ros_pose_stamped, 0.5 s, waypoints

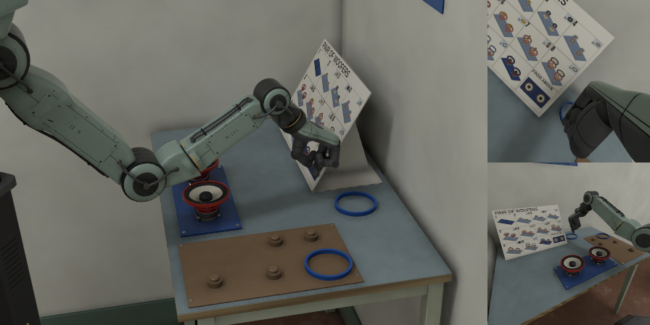R 576 -471 90, -1 1 -100, 71 -71 -2, 0, tips 27 53 96, 23 58 149, 8 52 90, -13 48 80. Base. Camera -947 -1022 999, 79 39 -48, 42 -91 -5
pose: {position: {x: 0.5758, y: -0.4713, z: 0.0901}, orientation: {x: -0.924, y: -0.382, z: 0.004, w: 0.008}}
gripper: {position: 0.0000}
thumb: {thumb_x: 0.0272, thumb_y: 0.0530, thumb_z: 0.0963}
index: {index_x: 0.0234, index_y: 0.0580, index_z: 0.1492}
middle: {middle_x: 0.0082, middle_y: 0.0523, middle_z: 0.0897}
ring: {ring_x: -0.0135, ring_y: 0.0484, ring_z: 0.0802}
base: {forward: 0.0000, left: 0.0000, turn_left: 0.000}

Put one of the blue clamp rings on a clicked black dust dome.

pose: {position: {x: 0.6019, y: -0.5639, z: 0.0701}, orientation: {x: -0.898, y: -0.440, z: 0.001, w: 0.001}}
thumb: {thumb_x: 0.0272, thumb_y: 0.0531, thumb_z: 0.0962}
index: {index_x: 0.0235, index_y: 0.0575, index_z: 0.1491}
middle: {middle_x: 0.0082, middle_y: 0.0523, middle_z: 0.0896}
ring: {ring_x: -0.0135, ring_y: 0.0484, ring_z: 0.0801}
base: {forward: 0.0003, left: 0.0000, turn_left: 0.000}
